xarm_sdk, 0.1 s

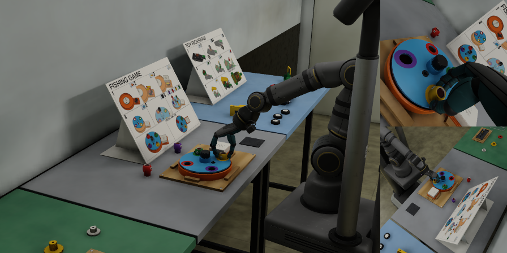R 393 62 52, 2 3 -100, 95 31 3, 25, tips 12 19 105, 20 57 106, 5 57 105. Base. Camera -413 1419 761, 53 -77 -36, -82 -57 0
arm.set_servo_cartesian([393.1, 62.1, 52.3, 178.5, -1.0, 108.3])
arm.set_gripper_position(267)
arm.move_thumb(12.2, 19.0, 104.5)
arm.move_index(20.4, 57.2, 105.9)
arm.move_middle(5.5, 56.7, 105.3)
base.move(0.0, 0.0, 0.0)

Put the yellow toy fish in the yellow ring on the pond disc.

arm.set_servo_cartesian([392.9, 61.9, 52.5, 178.4, -1.0, 108.3])
arm.set_gripper_position(312)
arm.move_thumb(12.1, 17.9, 104.6)
arm.move_index(20.4, 60.2, 105.9)
arm.move_middle(5.5, 59.7, 105.3)
base.move(-0.2, -0.1, 0.0)
